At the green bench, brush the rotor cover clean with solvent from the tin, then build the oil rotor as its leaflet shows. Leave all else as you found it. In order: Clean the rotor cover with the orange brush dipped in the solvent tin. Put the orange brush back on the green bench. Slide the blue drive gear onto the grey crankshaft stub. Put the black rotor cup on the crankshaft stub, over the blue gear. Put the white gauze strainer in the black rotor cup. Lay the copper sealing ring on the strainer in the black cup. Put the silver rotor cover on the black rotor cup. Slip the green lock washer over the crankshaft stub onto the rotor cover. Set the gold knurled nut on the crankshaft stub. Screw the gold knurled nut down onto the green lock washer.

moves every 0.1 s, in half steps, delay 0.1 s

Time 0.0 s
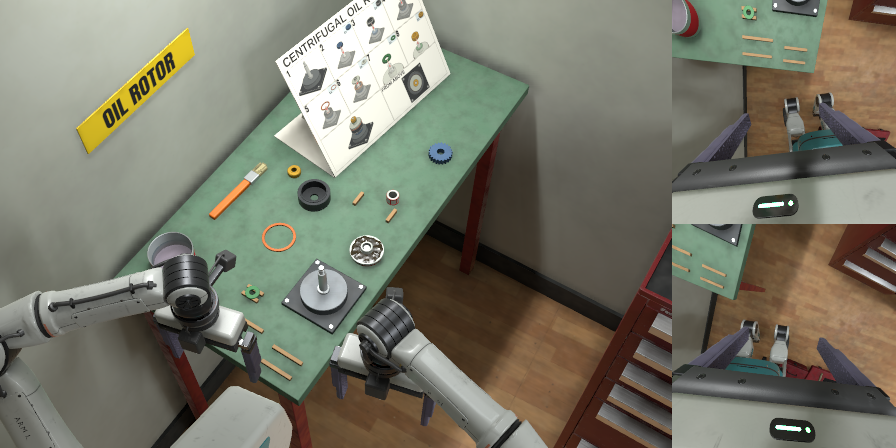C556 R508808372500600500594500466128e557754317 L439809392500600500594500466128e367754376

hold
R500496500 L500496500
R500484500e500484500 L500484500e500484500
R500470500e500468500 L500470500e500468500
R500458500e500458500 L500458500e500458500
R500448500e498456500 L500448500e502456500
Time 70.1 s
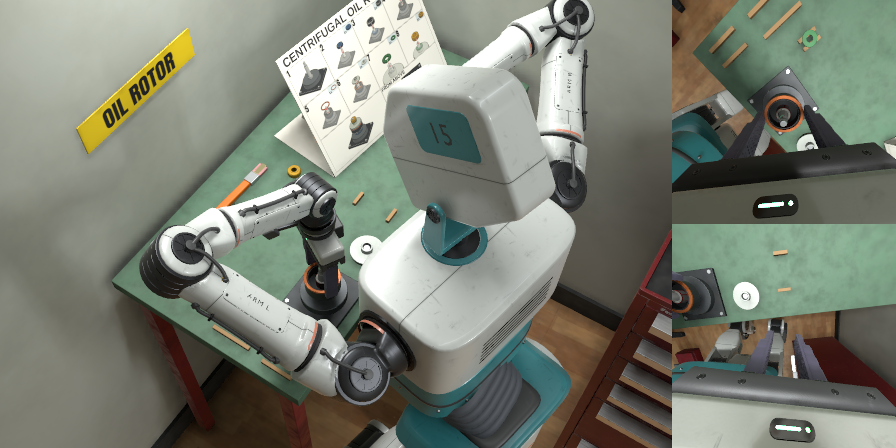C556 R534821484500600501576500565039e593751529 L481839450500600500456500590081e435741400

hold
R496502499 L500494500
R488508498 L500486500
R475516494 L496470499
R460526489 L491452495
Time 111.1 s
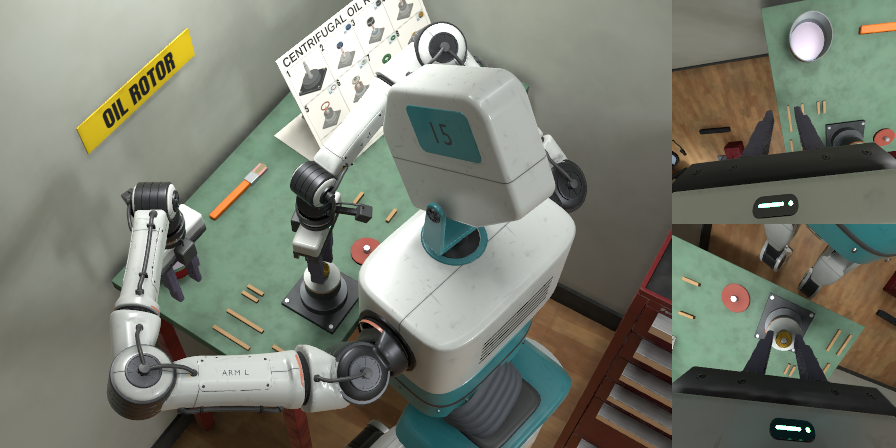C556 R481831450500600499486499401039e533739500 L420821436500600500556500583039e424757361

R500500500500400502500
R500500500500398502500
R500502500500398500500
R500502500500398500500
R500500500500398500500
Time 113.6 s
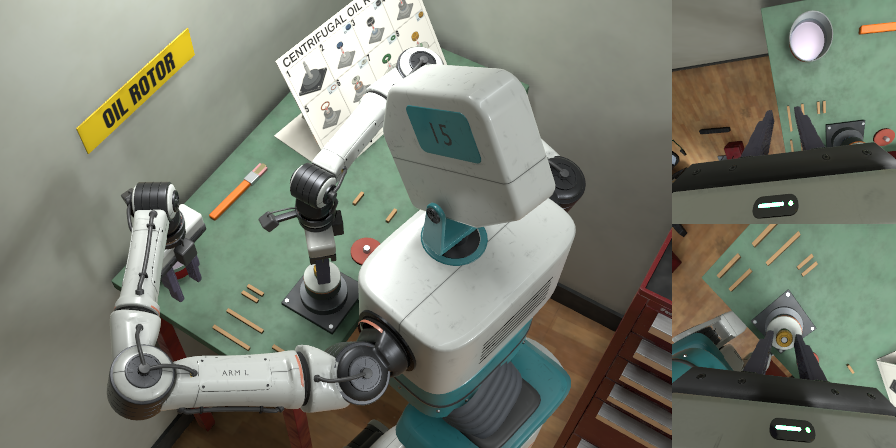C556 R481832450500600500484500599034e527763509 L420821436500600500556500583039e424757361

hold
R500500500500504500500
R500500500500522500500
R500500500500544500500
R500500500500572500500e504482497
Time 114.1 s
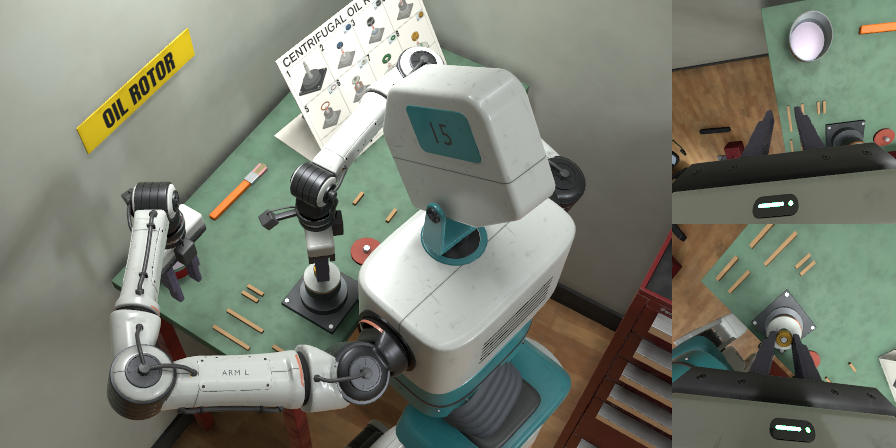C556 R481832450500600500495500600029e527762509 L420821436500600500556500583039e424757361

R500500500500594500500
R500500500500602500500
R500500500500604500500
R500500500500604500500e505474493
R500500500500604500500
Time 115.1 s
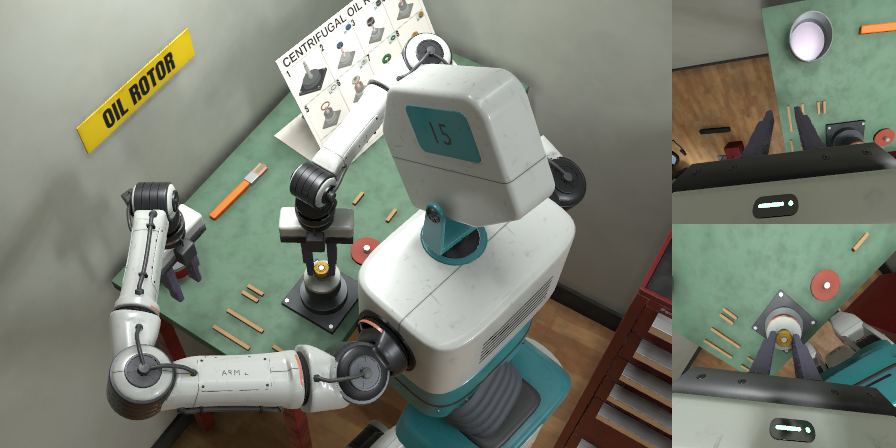C556 R481832450500600500597500475029e530750506 L419822436500600500556500583039e424757361

R502500500500604500500
R502500500500604500500
R502500500500602500500e507466483
R504500499500602500500
R504500499500604498500
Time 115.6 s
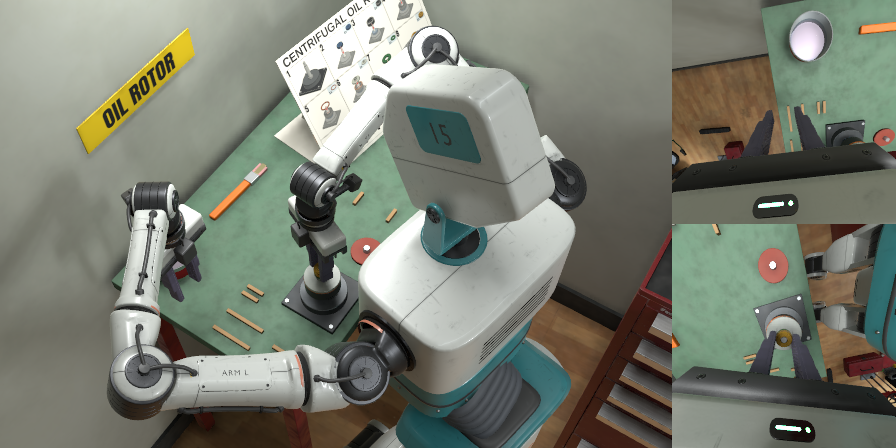C556 R481832450499600500534500406029e532742501 L419821437500600500556500583039e424757361

R504500499500604498500
R504500499500604498500e510464472
R504500499500604500500
R504500499500604500500
R504500499500604498500
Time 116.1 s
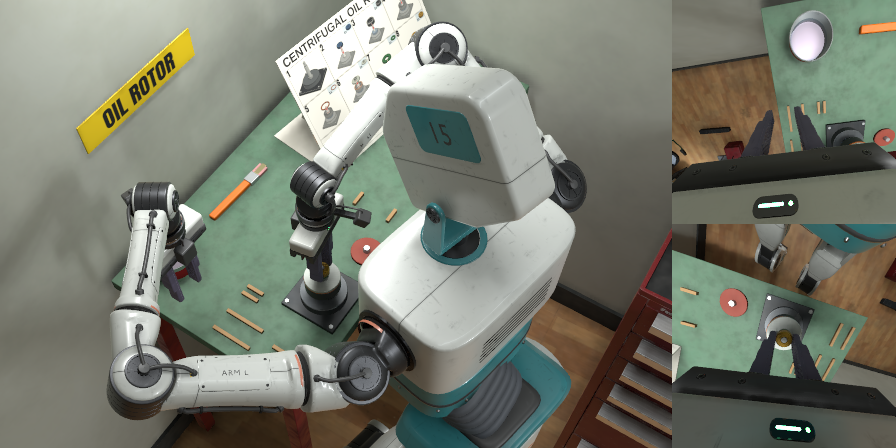C556 R481832450499600500441499419029e534733494 L419822436500600500556500583039e424757361

R504500497500604498500
R502500498500604500500
R502500498500604500500
R502500498500604500500
R502500498500602500500
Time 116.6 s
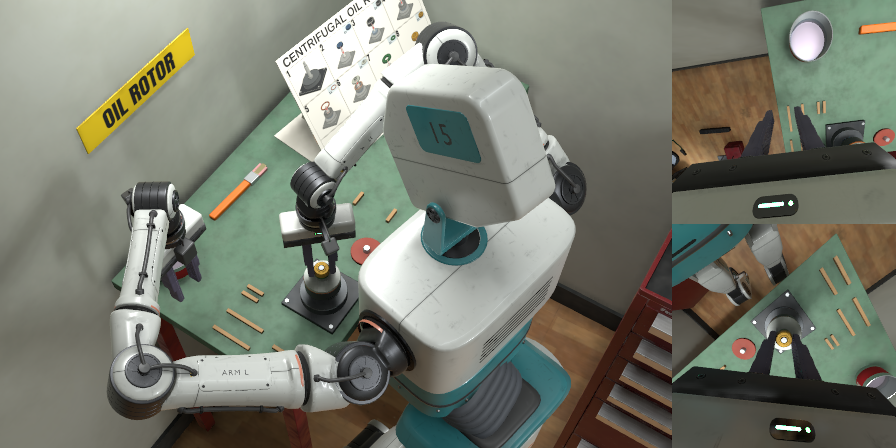C556 R481832450499600500400499504029e536725483 L420821437500600500556500583039e424757361

R502500498500602500500
R502500498500600500500
R502500498500582500500
R502500498500558500500
R502500498500532500500
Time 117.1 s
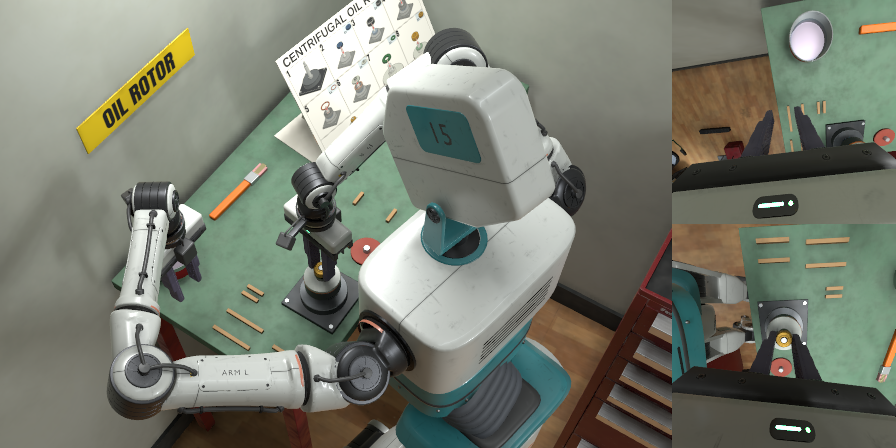C556 R481832450500600500438500579029e538720471 L420822436500600500556500583039e424757361

hold
hold
R500500498500498500510
hold
hold
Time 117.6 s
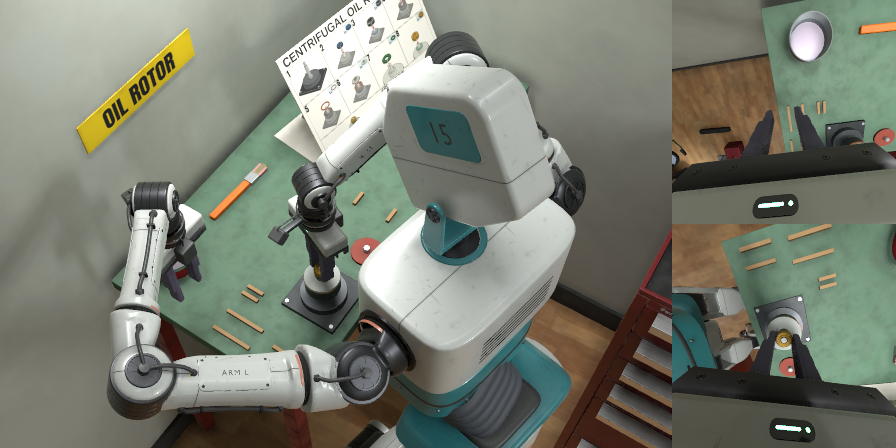C556 R481832450500600500446499584029e538719470 L420821437500600500556500583039e424757361

hold
hold
hold
R500500502500496500500
R500500502500480500500
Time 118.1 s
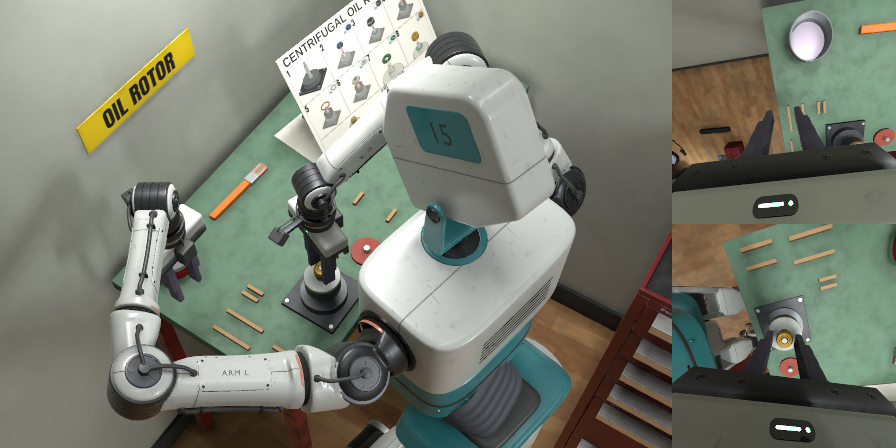C556 R481832450500600500445499584039e538719471 L420821436500600500556500583039e424757361

R502500500500462500500
R500500500500458500500
R500500500500462500500
R500500500500466500500
R500500500500466500500
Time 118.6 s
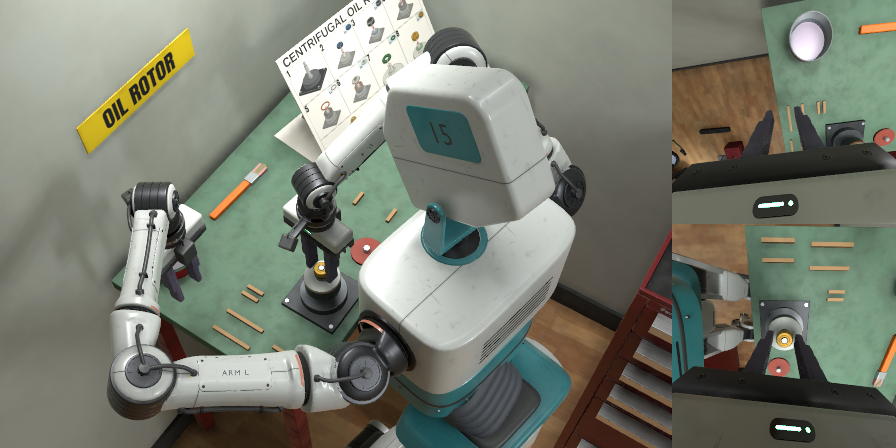C556 R481832450499600500421500562039e537721476 L420821436500600500556500583039e424757361

R500500500500468500500
R500500500500464500500
R500500500500440500500
R500500500500414500500
R500500500500402500500
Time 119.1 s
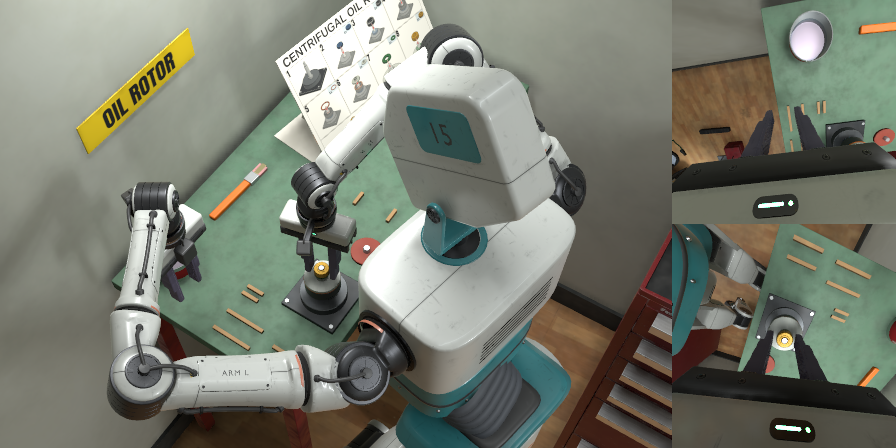C556 R481832450500600500402500521039e536725483 L420821436500600500556500583039e424757361

R500500500500400500500
R500500500500400500500
R500500500500400500500
R500500500500400502500
R500500500500400502500
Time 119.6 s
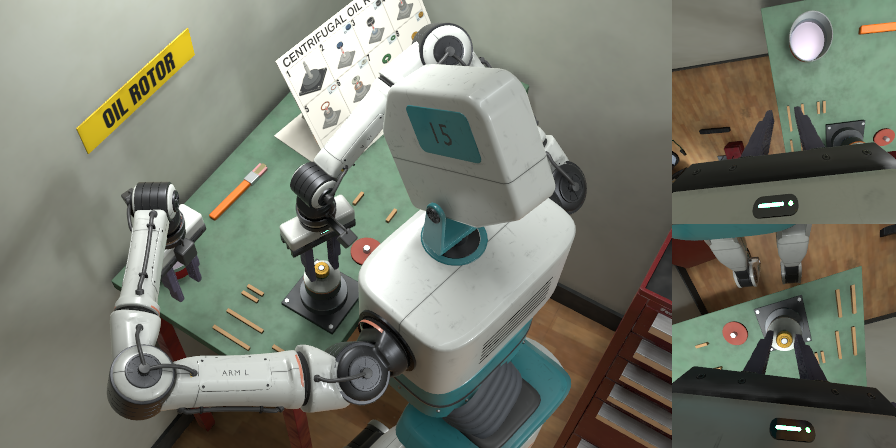C556 R481832450500600500426500433039e534733494 L420821436500600500556500583039e424757361

R500500500500400500500
R500500500500400500500
R500500500500400500500e493528519
R500500500500404500500
R500500500500428500500
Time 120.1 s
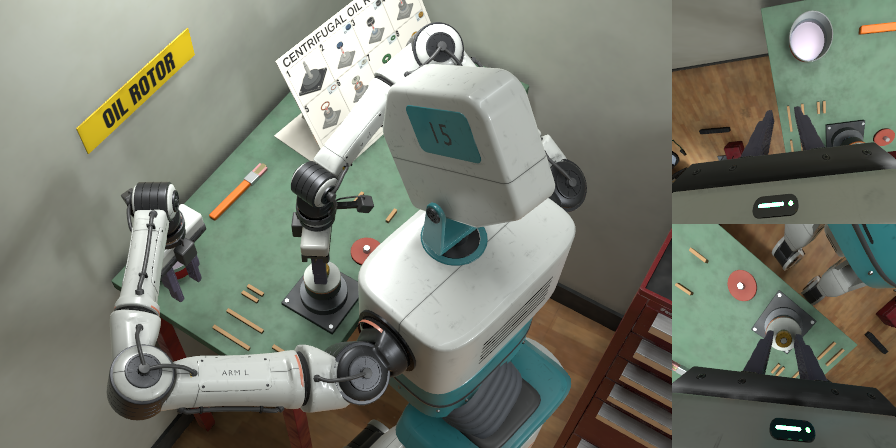C556 R481832450500600499510499401039e532742501 L420822436500600500556500583039e424757361

R500502500500454500500
R500500500500464500500
R500500500500466500500
R500500500500468500500
R500500500500464500500
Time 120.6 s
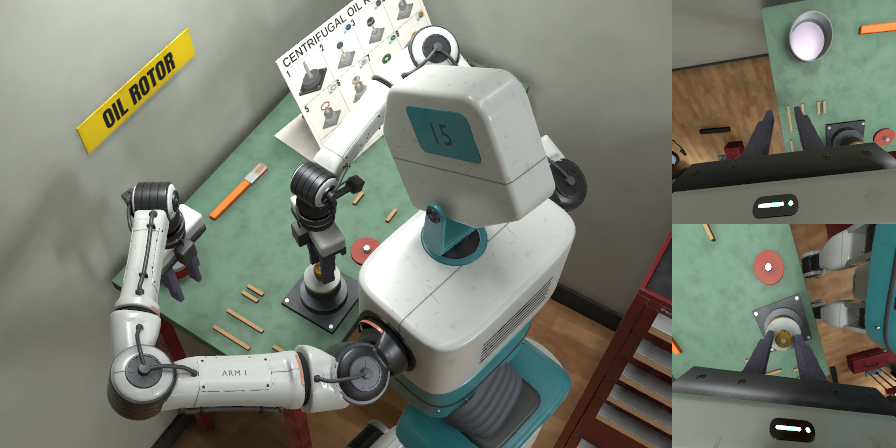C556 R481832450500600499551500414039e531745503 L420821436500600500556500583039e424757361

R500500500500440500500
R500500500500414500500
R500500500500402500500e493522509
R500500500500404500500
R500500500500420500500
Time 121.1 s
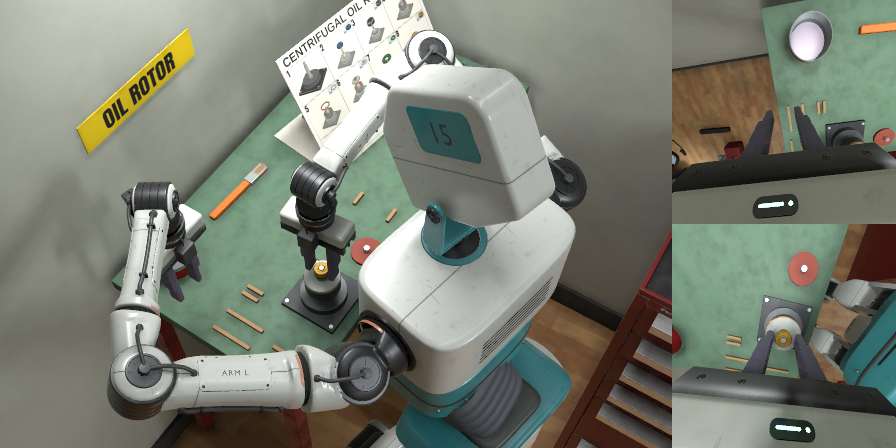C556 R481832450500600500595500467039e530751506 L420821437500600500556500583039e424757361

R500502500500442500500
R500500500500470500500
R500500500500490500500
R500500500
R500500500500500500461
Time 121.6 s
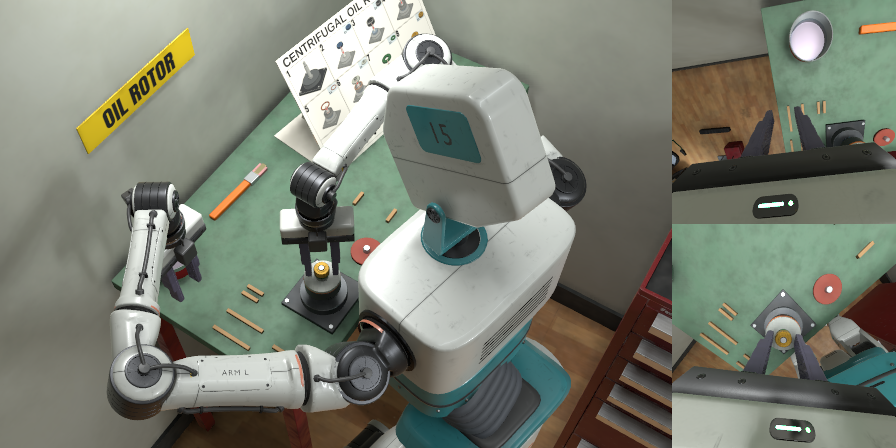C556 R481832450500600500600500503039e529753507 L420821436500600500556500583039e424757361

hold
hold
hold
hold
hold
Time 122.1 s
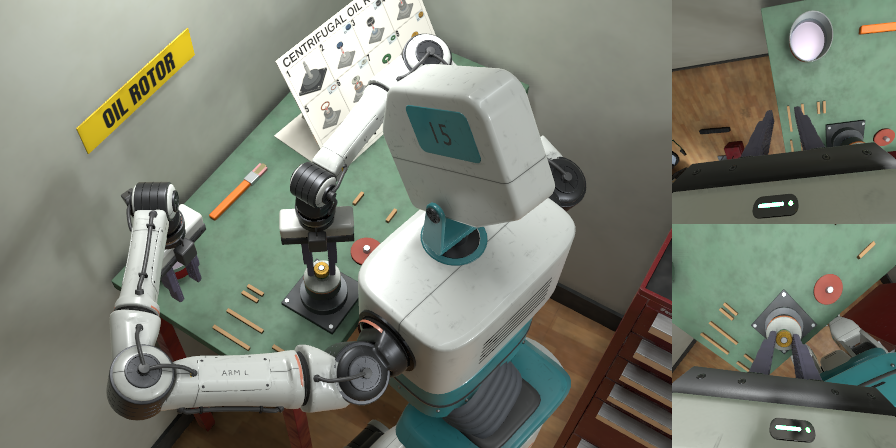C556 R481832450500600500600500503029e529753507 L419822436500600500556500583039e424757361

R502500500500504500500
R502500500500524500500
R502500500500548500500
R502500500500576500500
R502500500500598500500e506470487
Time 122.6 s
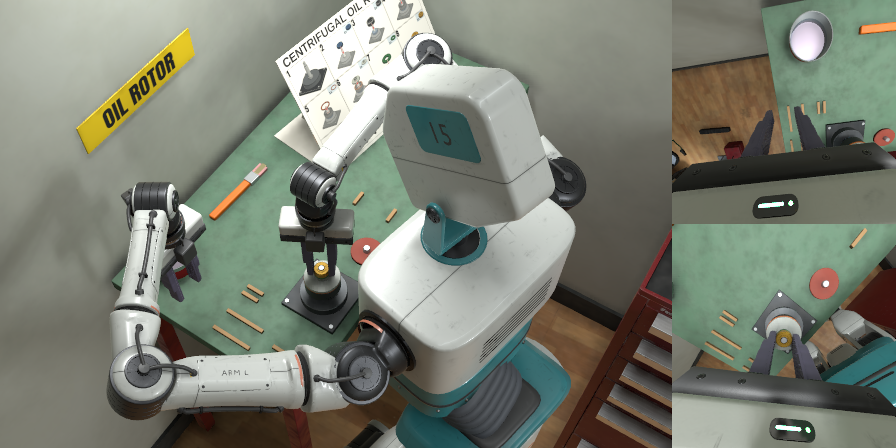C556 R481832450500600500598500478029e530751506 L419822436500600500556500583039e424757361

R502500500500608500500
R502500500500604500500
R502500500500578498500
R502500500500552498500
R502500500500538500500
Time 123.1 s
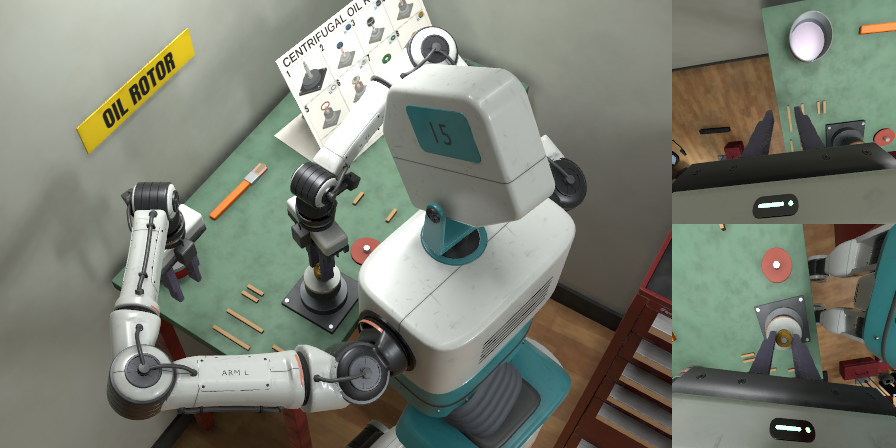C556 R481832450500600500548500413029e531745503 L420822436500600500556500583039e424757361

R502500500500536500500e505484491
R502500500500536500500
R502500500500540500500
R502500500500566500500
R502500500500588498500
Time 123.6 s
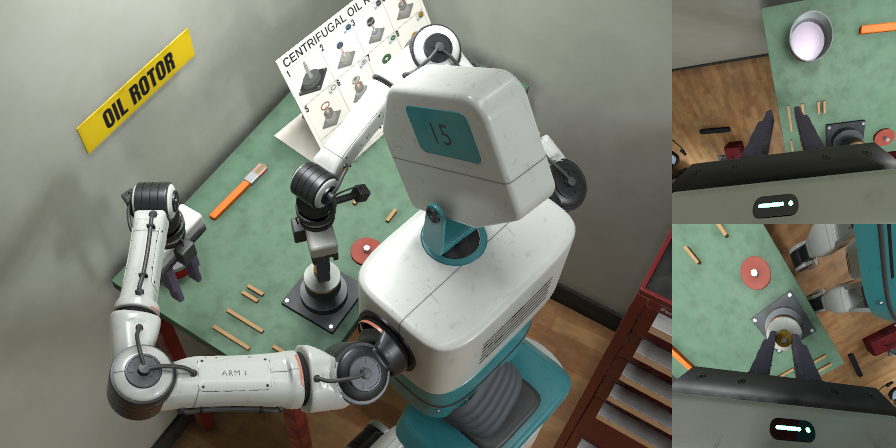C556 R481832450499600500512500401029e532741500 L419822436500600500556500583039e424757361

R502500500500576498500
R502500500500552500500
R502500500500538500500
R502500500500536500500
R502500500500536500500e504484487
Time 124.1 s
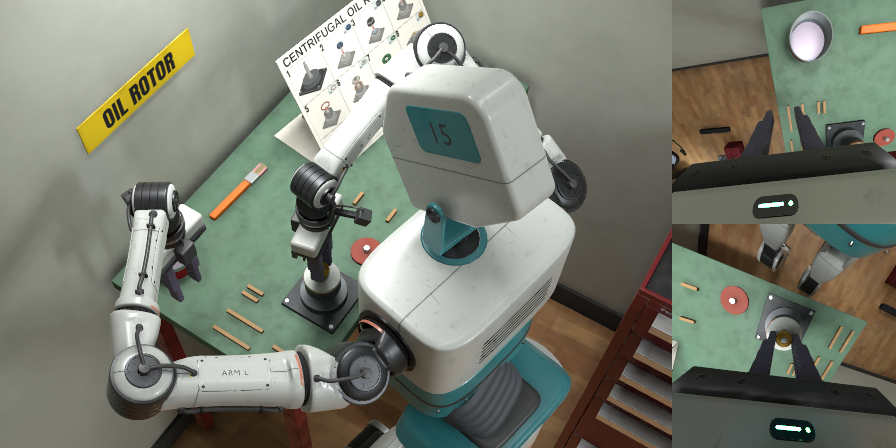C556 R481832450500600500456500410029e533736497 L419822436500600500556500583039e424757361

R502500500500540500500
R502500500500564500500
R502500500500588500500
R502500500500576500500
R502500500500552500500
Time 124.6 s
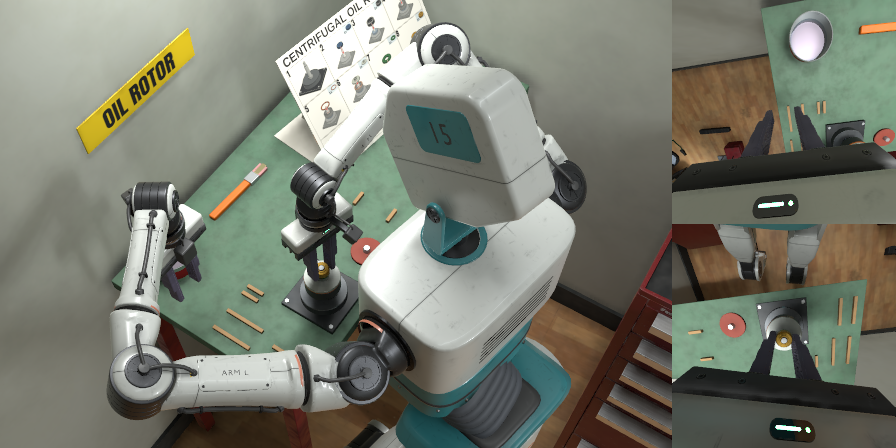C556 R481832450499600500414500449029e534730491 L420822436500600500556500583039e424757361

R500500500500500500500
hold
hold
hold
hold
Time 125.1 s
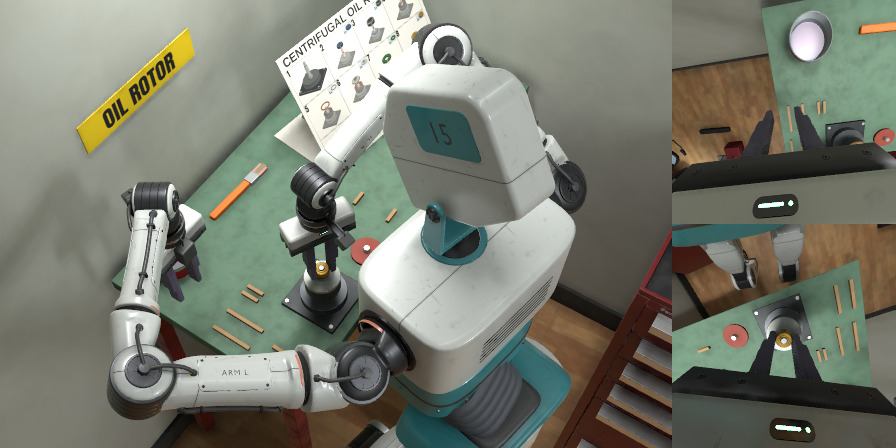C556 R481832450499600500411500454029e534730491 L420822436500600500556500583039e424757361

R500500500500500500500
R500500500500512500500
R500500500500528500500
R500500500500546500500
R500500500500560500500
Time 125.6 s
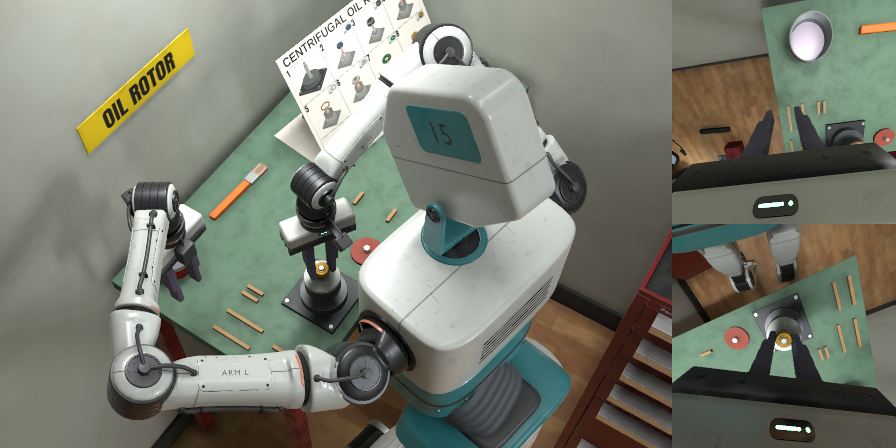C556 R481832450499600500406499465029e535729489 L420821436500600500556500583039e424757361

R500500502500566500500
R500500502500566500500
R500500500500554500500
R500500500500538500500
R500500500500520500500
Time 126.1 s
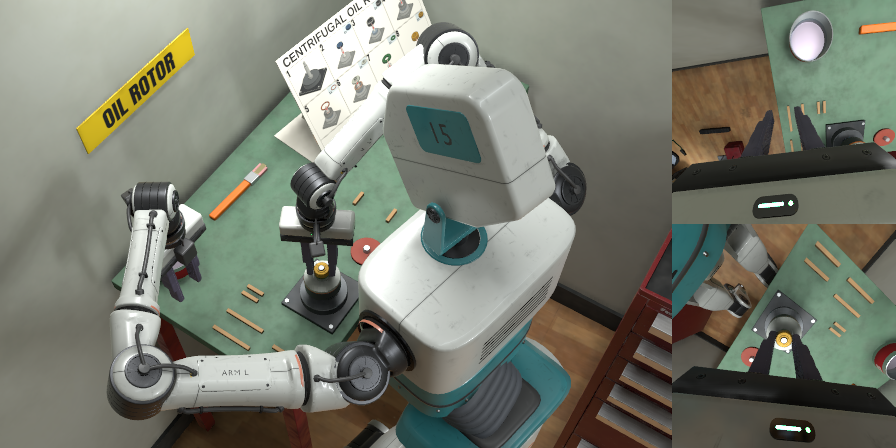C556 R481832450499600500402499518030e536725483 L420821436500600500556500583039e424757361

hold
hold
R500500500500500500511
hold
hold
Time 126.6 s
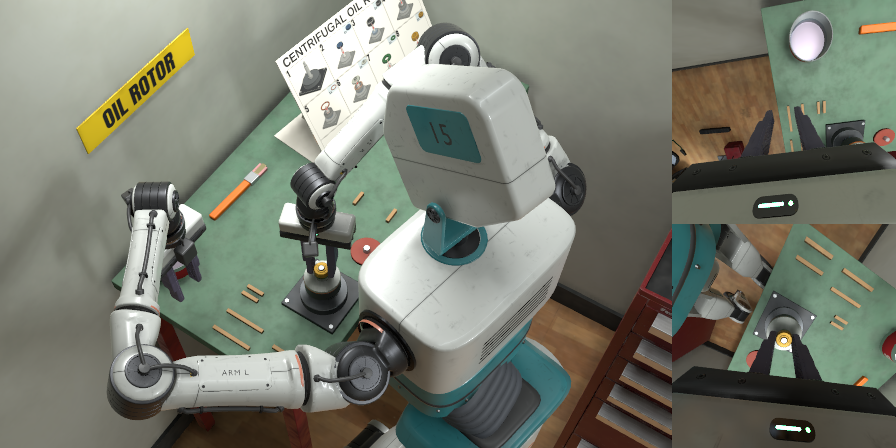C556 R481832450500600500403499524031e536725483 L420821436500600500556500583039e424757361

hold
R500498500
R500490500
R502480500500500500540
R507464507500500500540
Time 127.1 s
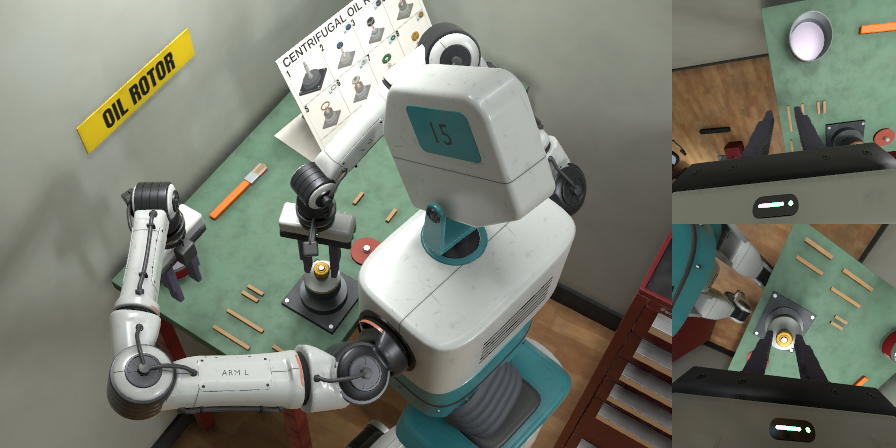C556 R481831450499600500403499524051e537724483 L420822436500600500556500583039e424757361

R517450517500500500529
R536448535
R553452552
R563456560
R562458559
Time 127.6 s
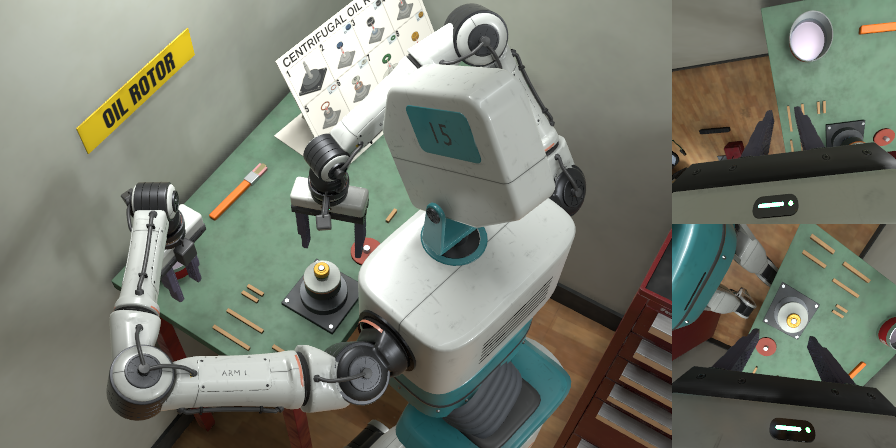C556 R490818459499600500403499524090e553718492 L420822436500600500556500583039e424757361

R553464552
R544470543
R529480530
R519488517
hold
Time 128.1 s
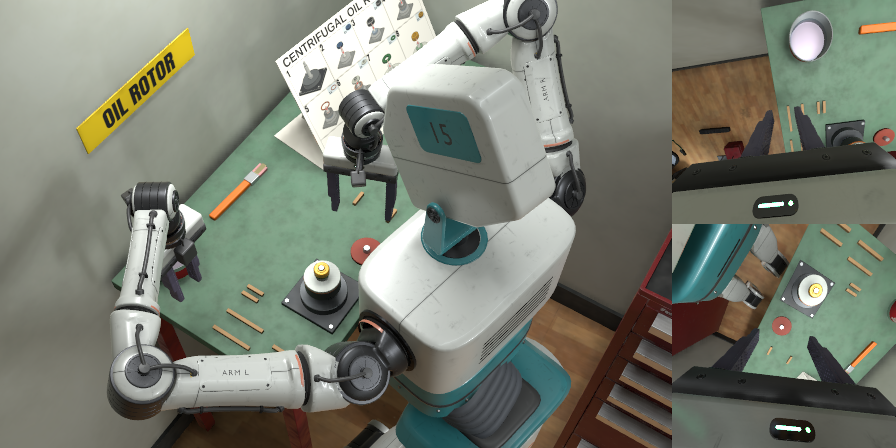C556 R502810471499600500403499524090e568717498 L420821436500600500556500583039e424757361

R502498502
hold
hold
hold
hold
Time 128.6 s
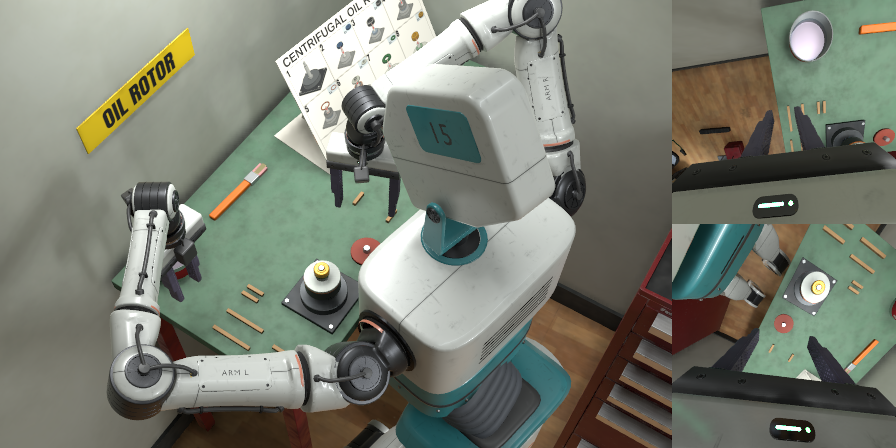C556 R503810471499600500403499524090e568717498 L420821436500600500556500583039e424757361

hold
hold
hold
hold
hold
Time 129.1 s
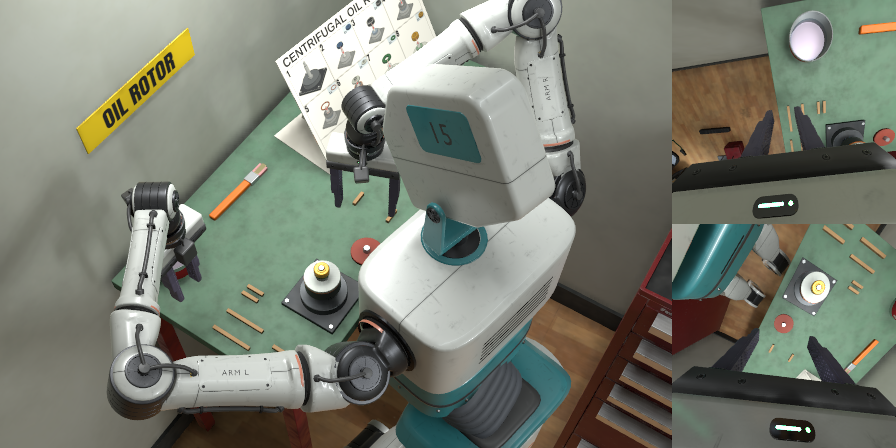C556 R503810471499600500403499524090e568717498 L420821436500600500556500583039e424757361

hold
hold
hold
hold
hold
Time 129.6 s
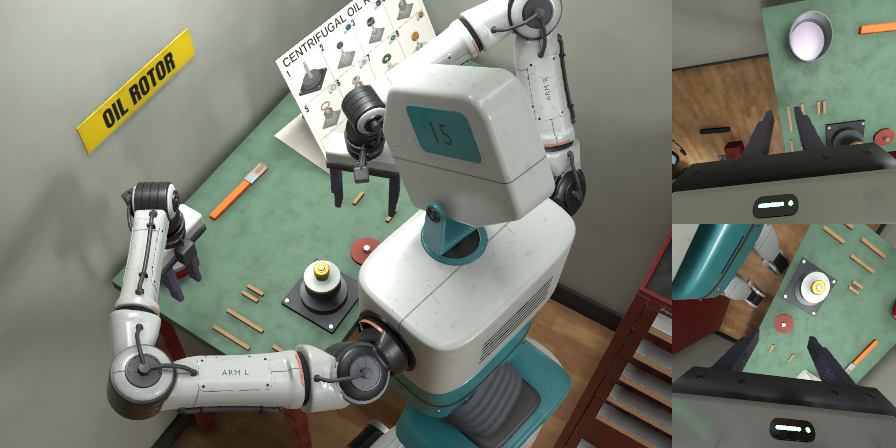C556 R503810471499600500403499524090e568717498 L420821436500600500556500583039e424757361

hold
hold
hold
hold
hold
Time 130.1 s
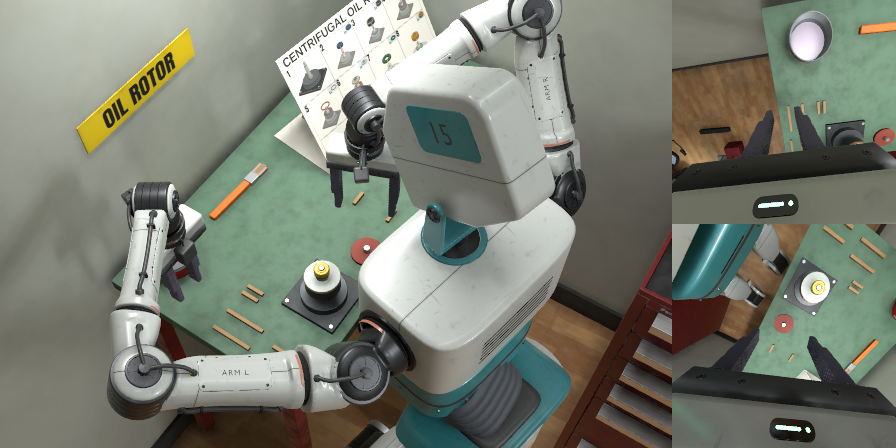C556 R503810471499600500403499524090e568717498 L420821436500600500556500583039e424757361

done
